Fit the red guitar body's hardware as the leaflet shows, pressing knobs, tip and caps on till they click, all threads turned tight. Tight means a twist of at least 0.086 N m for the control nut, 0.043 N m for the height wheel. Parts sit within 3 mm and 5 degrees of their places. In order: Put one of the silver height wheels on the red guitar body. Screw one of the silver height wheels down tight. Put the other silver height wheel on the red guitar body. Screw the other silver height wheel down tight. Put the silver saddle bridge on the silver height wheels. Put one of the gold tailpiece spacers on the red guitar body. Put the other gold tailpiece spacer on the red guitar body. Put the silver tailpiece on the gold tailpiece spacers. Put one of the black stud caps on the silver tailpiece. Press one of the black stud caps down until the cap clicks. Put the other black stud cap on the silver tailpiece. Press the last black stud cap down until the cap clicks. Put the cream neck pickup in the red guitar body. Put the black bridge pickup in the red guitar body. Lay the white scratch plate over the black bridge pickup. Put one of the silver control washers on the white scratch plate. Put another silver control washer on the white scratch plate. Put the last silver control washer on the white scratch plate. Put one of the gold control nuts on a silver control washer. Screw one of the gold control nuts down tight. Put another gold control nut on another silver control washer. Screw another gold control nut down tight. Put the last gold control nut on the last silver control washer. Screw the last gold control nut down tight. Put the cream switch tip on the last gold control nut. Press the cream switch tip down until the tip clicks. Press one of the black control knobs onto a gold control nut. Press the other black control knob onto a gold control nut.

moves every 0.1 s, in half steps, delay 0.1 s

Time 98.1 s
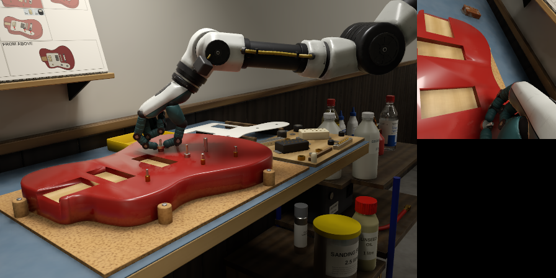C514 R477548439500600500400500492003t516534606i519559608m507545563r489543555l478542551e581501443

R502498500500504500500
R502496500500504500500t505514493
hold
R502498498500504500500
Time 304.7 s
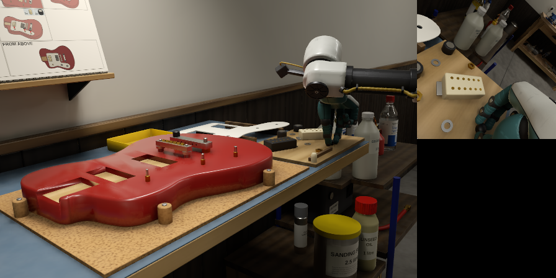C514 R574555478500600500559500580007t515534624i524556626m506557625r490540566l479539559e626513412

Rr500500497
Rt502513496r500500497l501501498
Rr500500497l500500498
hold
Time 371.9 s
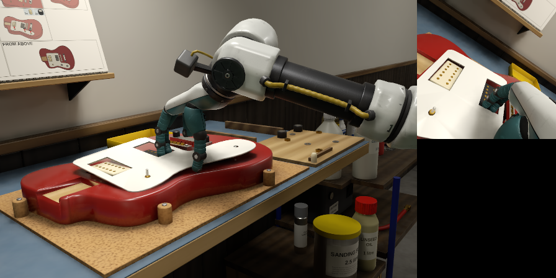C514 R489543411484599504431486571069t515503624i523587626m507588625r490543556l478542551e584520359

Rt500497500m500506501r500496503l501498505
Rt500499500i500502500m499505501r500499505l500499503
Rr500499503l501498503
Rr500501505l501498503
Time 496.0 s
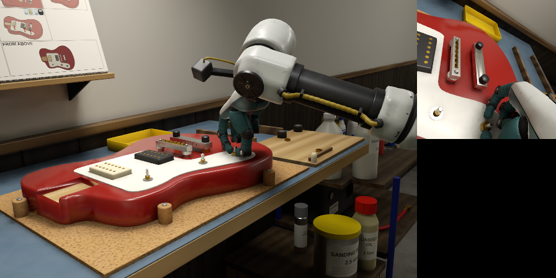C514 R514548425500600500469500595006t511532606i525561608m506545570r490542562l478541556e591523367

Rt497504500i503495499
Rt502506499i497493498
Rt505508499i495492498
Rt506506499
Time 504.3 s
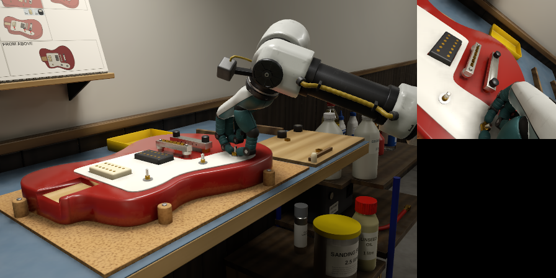C514 R514548425500600500441500580004t518531606i519557608m506544574r490540566l479539560e597524371

Rt502519490i503484488r500500497l500500497
Rt502519490i504483488m500500497r500500497
Rt502520489i504481487m500500497r500500497l501501497
Rm500500497r500500497
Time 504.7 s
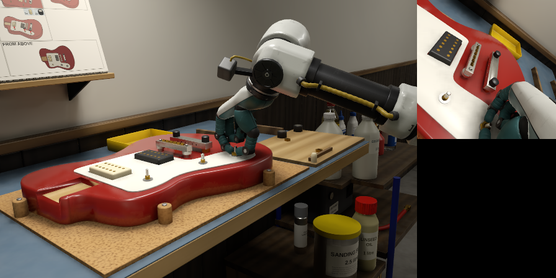C514 R514548425500600500441500580002t518533606i519558608m506544570r490540562l479540556e597524371

R500498496502502500500m500500497r500500497l501501498
R500498496502512500500m500500497r500500497l500500498
R500498496500522500500
R500498496500528500500i504480486m500500497r500501498l500500498
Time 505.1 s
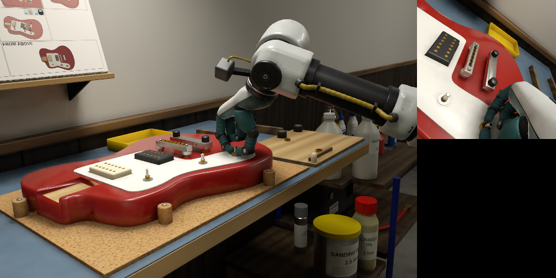C514 R514548425500600500447500585002t517534606i519558609m507544566r490540559l479540553e595524370

R500498496500530500500
R502498496500530500500
R502498496500528500500m500501498r499501499l500501499
R502498496500522500500
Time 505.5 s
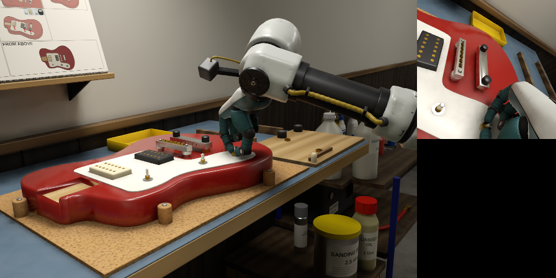C514 R514548425500600500466500594002t517534606i519558609m507544564r490541557l479541552e592523367

R502498496500514500500
R502498496500510500500r500501499l500501499
R502498496500510500500
R502498496500510500500
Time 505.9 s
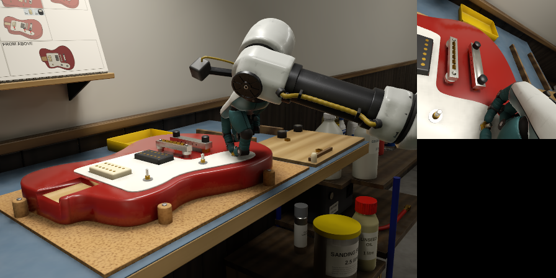C514 R514548425499600500474500597003t517534606i519558609m507545563r490542556l478542551e590523366

R502498496500512500500
R502498496500518500500
R502498496500526498500
R502498496500528498500
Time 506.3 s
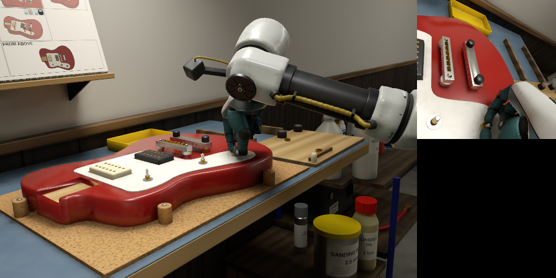C514 R514548425500600500486500599003t517534606i519558609m507545563r490542556l478542551e587521366

R502498496500530500500
R502498496500530500500
R502498496500530500500
R502498496500530500500
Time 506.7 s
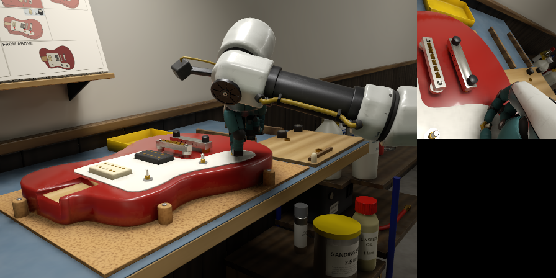C514 R514548425500600500507500600003t516534606i519558609m507545563r490542556l478542551e583519365

R502498496500528500500
R502498496500520500500
R502498496500514500500
R502498496500510500500
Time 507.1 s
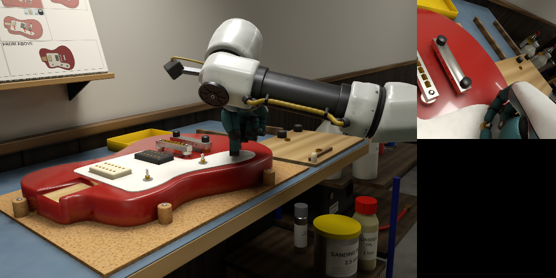C514 R514548425500600500522500597003t516534606i519558609m507545563r490542556l478542551e580517366

R502498496500510500500
R502498496500510500500
R502498496500512500500
R502498496500518500500
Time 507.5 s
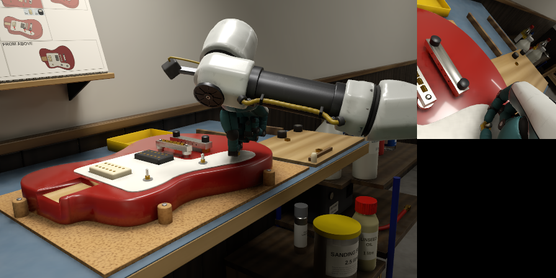C514 R514548425500600500529500596003t516534606i519558609m507545563r490542556l478542551e578516366

R502498496500526500500
R502498496500530500500
R502498496500528500500t505519488r500501500
R502498496500522500500
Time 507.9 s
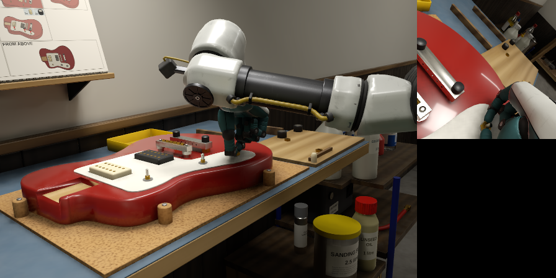C514 R514548425500600500547500589003t516534606i519558609m507545563r490543556l478542551e574513367

R502498496500514500500
R502498496500512500500
R502498496500510500500
R502498496500510500500
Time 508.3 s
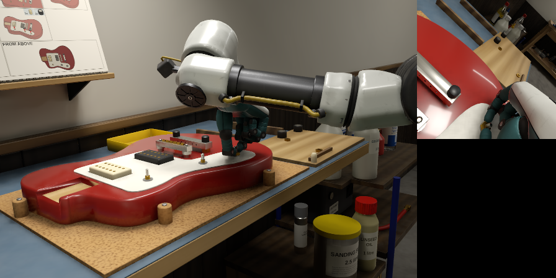C514 R514548425500600501554500584003t516534606i519558609m507545563r490543556l478542551e572512368

R502498496500510500500
R502498496500510500500
R502498496500510500500
R502498496500510500500
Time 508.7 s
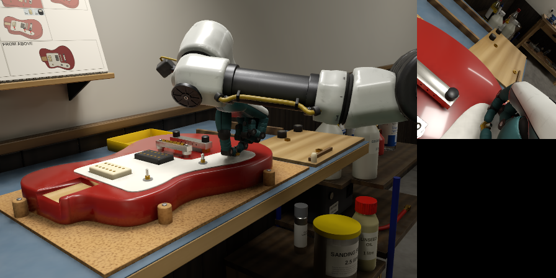C514 R514548425500600501560499580003t516534606i519558609m507545563r490543556l478542551e571511368

R502498496500512500500
R502498496500512500500
R502498496500510500500
hold
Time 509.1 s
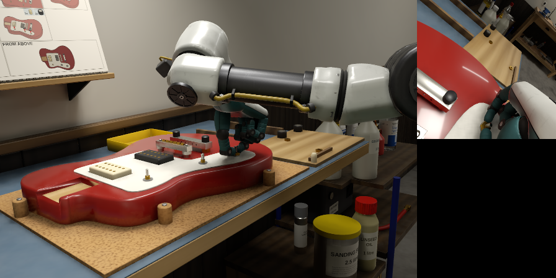C514 R514548425500600501565499576003t516534606i519558609m507545563r490543556l478542551e569509369

hold
R502496498
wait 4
Rt503511494i502488493
Rt500501500i500499500
Rt500498500i500502500
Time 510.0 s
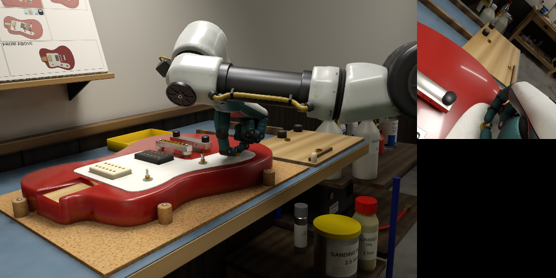C514 R514548425500600501566499575003t516534606i519558609m507545563r490543556l478542551e569509369

Rt500495501i500504500
Rt500493501i499508499m500499502r500499502l500499501
Rt501496500i499506499m500499506r500498503l500498504
Rt501500499i499503499m500498507r500497504l501497504
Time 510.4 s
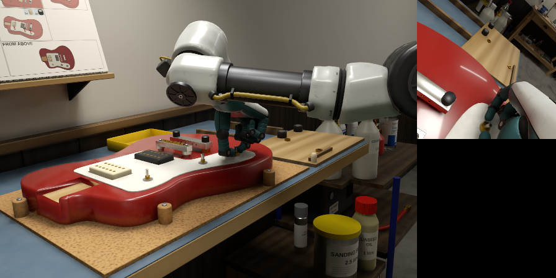C514 R515548425500600501566499575011t516528607i518564608m507544564r490543557l478541551e569509369

Rm500499507r500499506l501499505
R500494496500498500500m500500505r500500504
R500490496500496500500m500501504r500500502l500500503
R502480496500492500500r500500502
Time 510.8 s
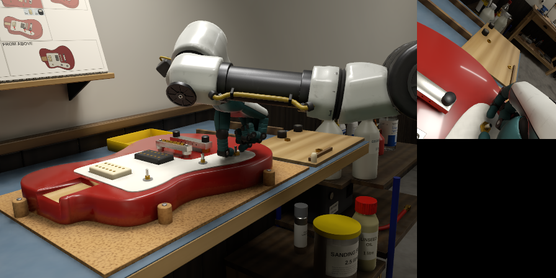C514 R514547425500600501565500576010t517529606i518565608m507543572r490541563l479540557e569509369

R502468496500486500500l500500502
R502460496500480500500r500500502
R502462498500480500500
R504470500500482500500
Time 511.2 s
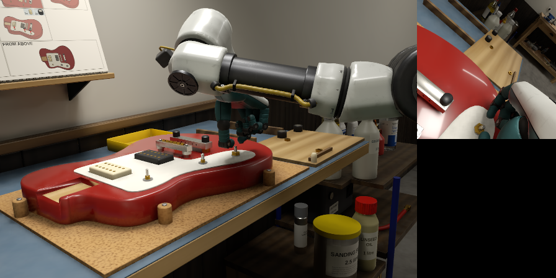C514 R515542424500600500557500582010t517529606i518565608m507544574r490541565l478540559e571511368

R505476505500482500500r500500501
R508480513500480500500
R513480524500478500500
R517482528500478500500
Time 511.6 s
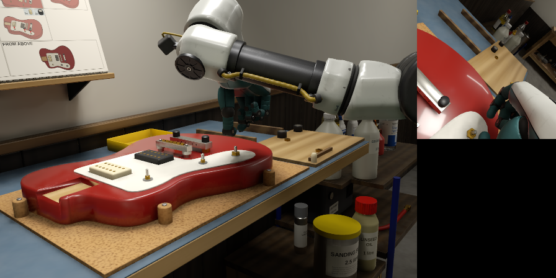C514 R516537427500600500545500589010t517529606i518565608m507544574r490541566l478540559e574513370

R517486526500480500500
R517488526502484500500
R520488533
R522490537500496500500
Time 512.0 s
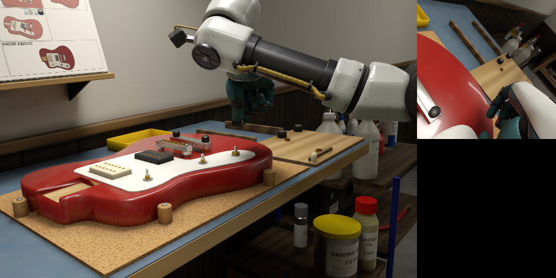C514 R519535433500600501533499594010t517529606i518565608m507544574r490541566l478540559e578515374

R522492537500496500500
R520494533500492500500
R519494528500488500500
R518494530500480500500
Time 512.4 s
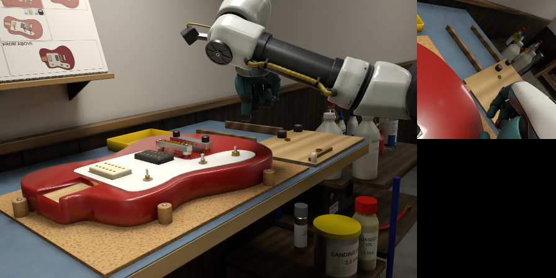C514 R523534441500600500529500596010t517529606i518565608m507544574r490541566l478540559e582515381

R522494537500472500500
R526492548500466500500
R532494554500464500500
R531494556502462502500
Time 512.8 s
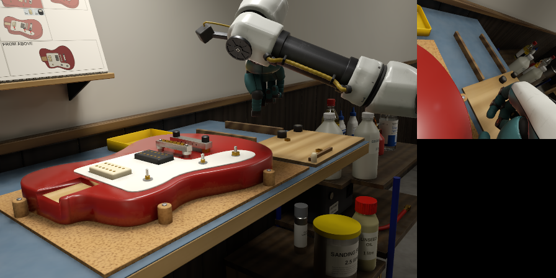C514 R528534450500600500508500600010t517529606i518565608m507544574r490541566l478540559e593517390

R531496556502460502500
R531496556500458500500
R533496556500458500500
R533498556500458500500
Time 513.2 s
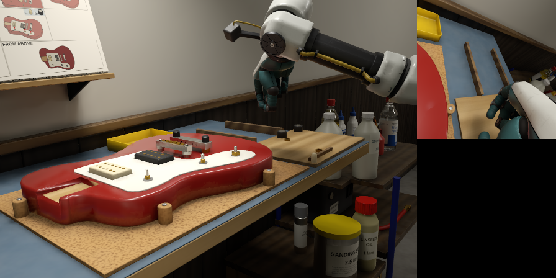C514 R535534462500600500480500598010t517529606i518565608m507544574r490541566l478540559e609513404

R531500556500460502500
R531502556500460502500
R531506556500460502500
R530510554500460500500
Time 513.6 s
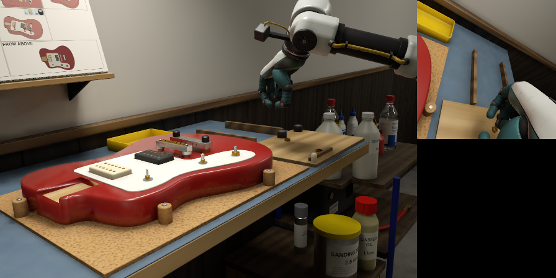C514 R541535474500600500452500588010t517529606i518565608m507544574r490541566l478540559e626503418

R528514550500462500500
R525516545500466502500
R523520541500468502500
R520522537502470500500
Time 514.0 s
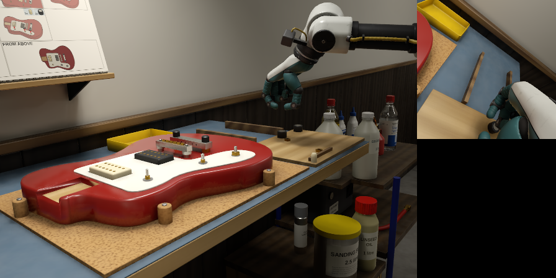C514 R547539484500600500431500572010t517529606i518565608m507544574r490541566l478540559e634493425

R516526530502472500500
R513528524502474502500
R512532520500474502500
R508534513500474500500
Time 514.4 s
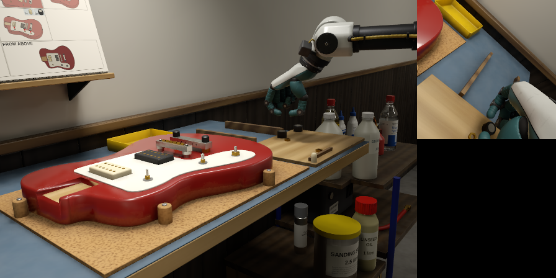C514 R550545490500600500418500557010t517529606i518565608m507544574r490541566l478540559e633492426

R505534507500476500500
R502530502502480500500
R500520498500486500500
R500510496500492500500
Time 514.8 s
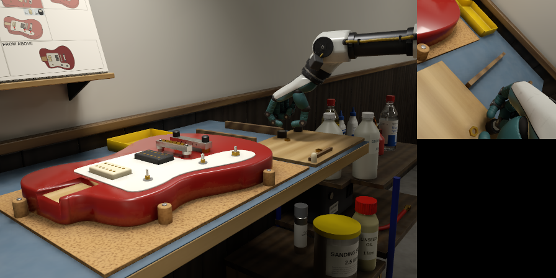C514 R551552492499600500410499543010t517529606i518565608m507544574r490541566l478540559e628494425

hold
hold
hold
hold
hold
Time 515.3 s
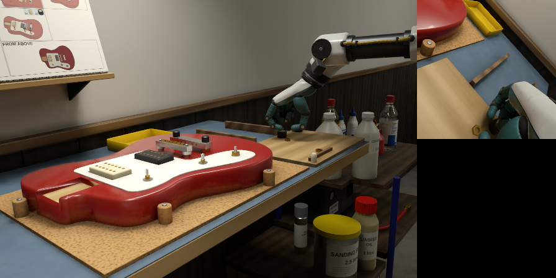C514 R551553492499600500409499541010t517529606i518565608m507544574r490541566l478540559e628494425

R502500498500492498500
R502502498500486498500
R500502496500482500500
R499502496500482500500
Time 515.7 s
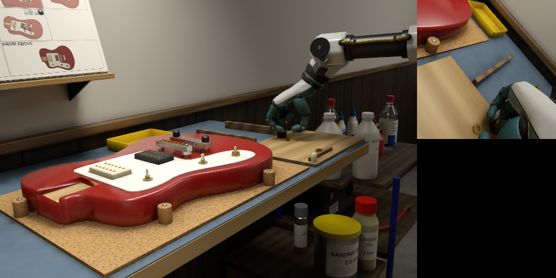C514 R551554492500600500406500533010t517529606i518565608m507544574r490541566l478540559e626493425

R500504496
R500506496500496500500
R502506496
R500506498
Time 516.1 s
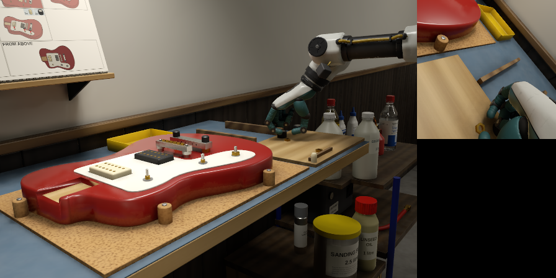C514 R551556492500600500404500528010t517529606i518565608m507544574r490541566l478540559e624494425

R500506498
R500506496
R500506496
R500506496
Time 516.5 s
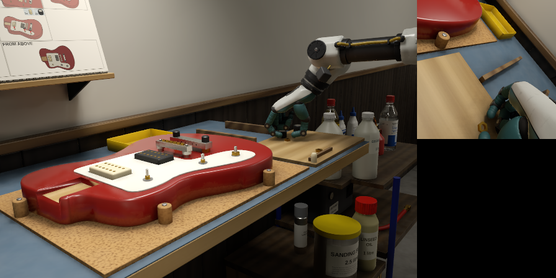C514 R551558492500600500404500528010t517529606i518565608m507544574r490541566l478540559e623495425

R500504496
hold
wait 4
R500492498
hold
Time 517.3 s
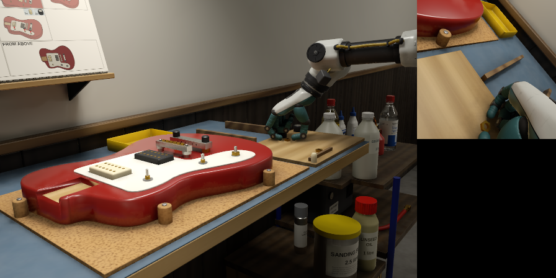C514 R551559492500600500404500529010t517529606i518565608m507544574r490541566l478540559e622495424

hold
R502496496
hold
hold
